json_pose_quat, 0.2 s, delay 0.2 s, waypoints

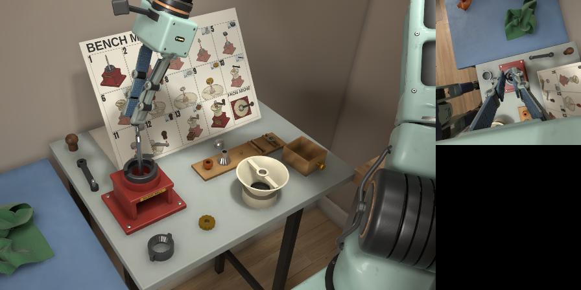R 489 140 242, -2 42 -91, 100 4 0, 17. Base. Camera -117 405 679, 63 -47 -62, -57 -82 5
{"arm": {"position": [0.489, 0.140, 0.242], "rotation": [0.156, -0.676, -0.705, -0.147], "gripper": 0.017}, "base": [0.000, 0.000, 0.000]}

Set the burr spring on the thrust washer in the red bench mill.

{"arm": {"position": [0.492, 0.138, 0.235], "gripper": 0.013}}
